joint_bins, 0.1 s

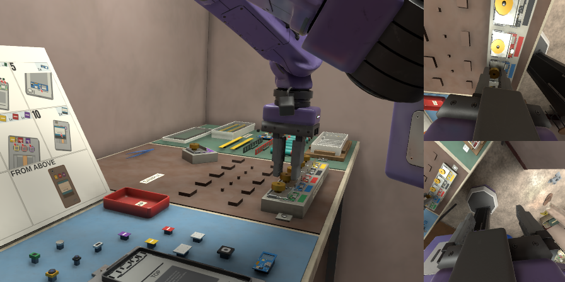R joints 151 68 69 122 2 -139 110, 338 -257 308, 0 0 -100, 0 -100 0, 94. L joints 126 38 53 130 -55 -74 42, 359 115 52, 0 0 -100, -85 -52 0, 23. Torso joints 687. Base. Camera -158 587 252, 84 -50 -21, -50 -86 3

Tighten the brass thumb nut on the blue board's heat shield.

128 128 128 128 128 128 128 255 120 133 135 129 125 122 88 33 128 128 128 128
